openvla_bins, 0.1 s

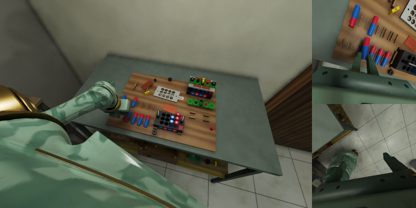R 526 310 348, 0 58 82, 84 44 -31, 110. L -149 41 624, 13 33 93, 99 2 -15, 17. Base. Head 32 55. Camera 608, 0 -58 -82

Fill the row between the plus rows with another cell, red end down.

128 128 128 128 128 128 255 144 123 121 108 125 119 0 128 128 128 128 128
